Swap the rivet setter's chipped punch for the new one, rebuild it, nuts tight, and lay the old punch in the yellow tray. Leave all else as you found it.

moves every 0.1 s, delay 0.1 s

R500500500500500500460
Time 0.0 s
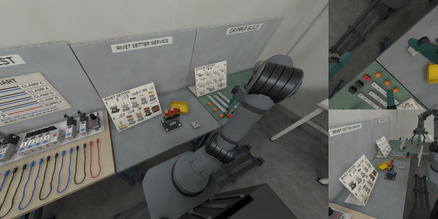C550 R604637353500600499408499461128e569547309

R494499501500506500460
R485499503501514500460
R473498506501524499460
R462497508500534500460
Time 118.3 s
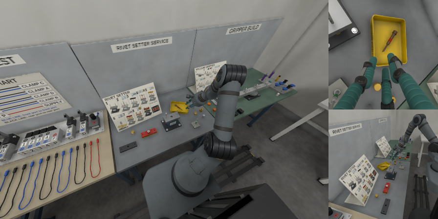C550 R552677406473588538449453572029e566565345

R524496463483508489500
R525497462482508489500
R526497460481508489500
R523502466482508490500
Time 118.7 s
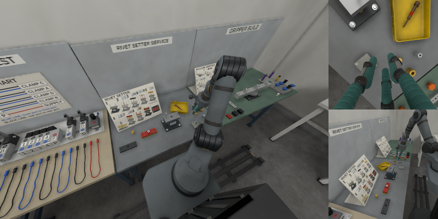C550 R562675389490598517454480586029e559556342

R516511478485507492500
R508512490491504494500
R503507497496502497500
hold
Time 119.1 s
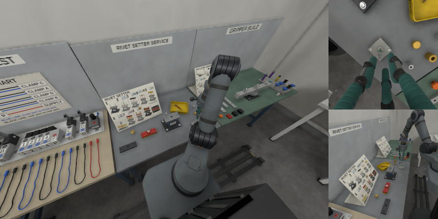C550 R568678381499600501460499592029e556557345

hold
R500501499
R499507496
R499515493499499500500
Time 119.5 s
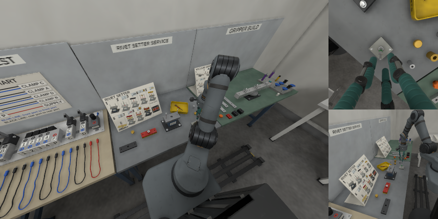C550 R568678381500600501461499592029e556557346

R499523495
R500529498
R500529500
R500525500
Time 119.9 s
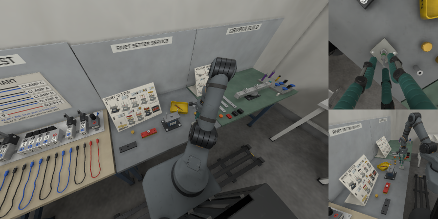C550 R568689379500600499460501592029e558562352

R500519500
R500513500
R500506500
hold
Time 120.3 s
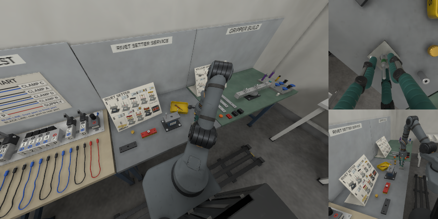C550 R567697379500600499460500592029e560568358

hold
R500500500500500500471
hold
hold
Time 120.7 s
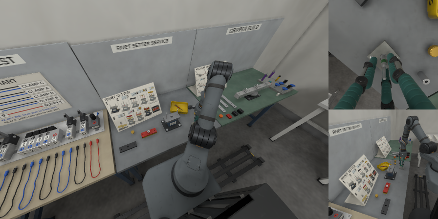C550 R567697379500600500460500592025e560568358

hold
hold
hold
hold
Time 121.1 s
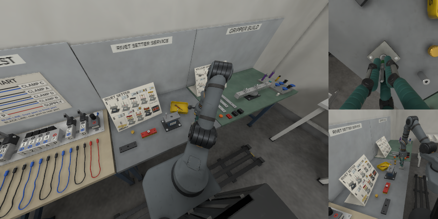C550 R567697379500600500460500592011e560568358

hold
hold
hold
R501494500
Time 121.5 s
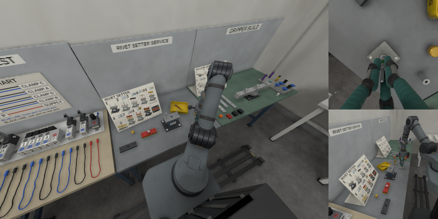C550 R567697379500600500460500591011e560568358

R501489500
R500483499
R500478499
R498470500
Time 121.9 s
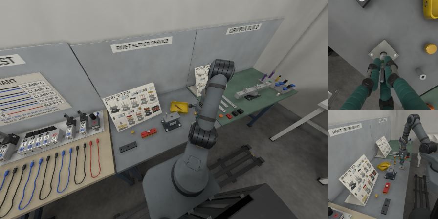C550 R567691379500600500460500592011e559565355

R495462501
R490457501
R484456501
R477460502
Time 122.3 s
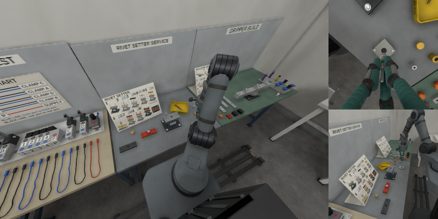C550 R565674379500600500460500592011e553556345

R470464503
R464468503e479490482
R460472503
R458477503
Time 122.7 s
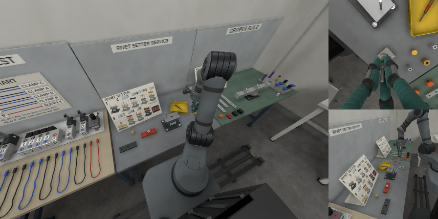C550 R551659380501600500460500592011e544549335

R456480504
R455480504
R456480504
R456481503
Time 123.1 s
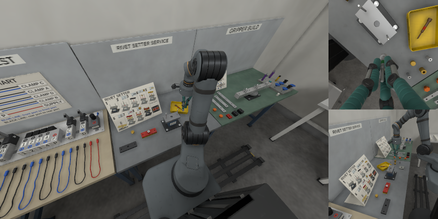C550 R532649382500600500460500592011e533547330

R458485503
R465501503
R475519503
R488530502
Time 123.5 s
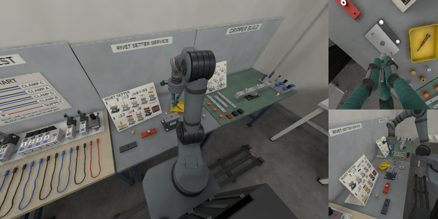C550 R516647383501600499460501592011e525547331

R497533501
R501534500
R501533500
R500526500
